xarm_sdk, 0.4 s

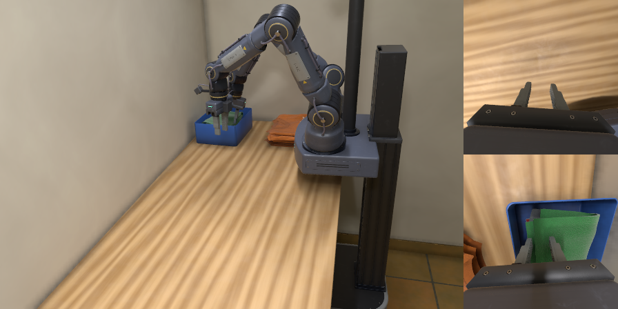R 526 -288 112, 21 -2 -98, 98 -5 21, 34. L 437 198 251, 0 0 -100, -34 -94 0, 39. Base. Camera 32 1595 809, 23 -88 -41, -97 -23 -5
right.set_servo_cartesian([526.3, -288.3, 111.9, 167.8, 0.2, 86.8])
right.set_gripper_position(264)
left.set_servo_cartesian([437.5, 198.0, 251.2, 180.0, 0.0, -19.7])
left.set_gripper_position(298)
base.move(0.0, 0.0, 0.0)

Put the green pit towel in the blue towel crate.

right.set_servo_cartesian([526.4, -288.4, 86.6, 166.2, -0.1, 86.8])
left.set_servo_cartesian([437.4, 198.0, 251.2, 180.0, -0.1, -19.7])
base.move(-0.1, 0.1, 0.0)
